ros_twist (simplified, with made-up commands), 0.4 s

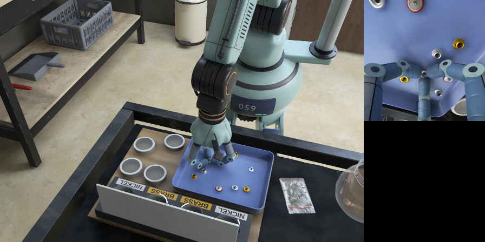R 386 -115 11, 0 0 -100, -25 -97 0, 10, tips 0 -13 132, 11 6 132, -11 6 132. Base. Camera 982 -84 668, -74 -12 -66, -16 99 0

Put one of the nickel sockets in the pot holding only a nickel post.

twist: {linear: {x: 0.029, y: -0.031, z: 0.083}, angular: {x: 0.00, y: 0.00, z: 0.46}}
gripper: {position: 0.000}
thumb: {thumb_x: 0.000, thumb_y: 0.006, thumb_z: -0.002}
index: {index_x: -0.006, index_y: -0.005, index_z: -0.003}
middle: {middle_x: 0.002, middle_y: -0.004, middle_z: -0.003}
cmd_vel: {linear: {x: 0.000, y: 0.000}, angular: {z: 0.000}}
